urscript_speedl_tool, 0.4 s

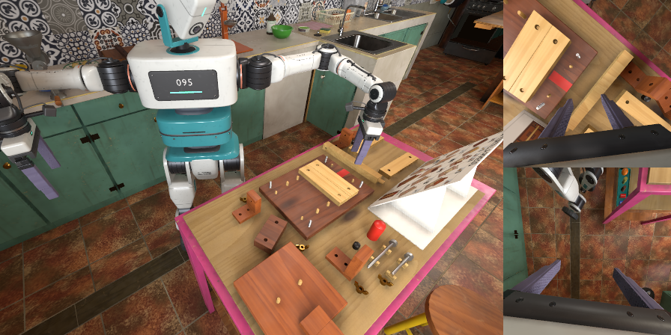R -574 503 491, 0 100 0, 48 0 -88, 128. L 419 595 722, -1 100 0, 14 0 99, 68. Base. Camera 678, 1 68 73, 100 -1 0

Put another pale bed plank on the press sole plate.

speedl(in_tool([0.000, 0.000, 0.000, 0.00, 0.00, 0.00]), a=5) # right
rq_move(0) # right
speedl(in_tool([-0.119, 0.189, 0.020, 0.00, 0.00, -0.91]), a=5) # left
rq_move(119) # left
set_base([0.000, 0.000, 0.000])
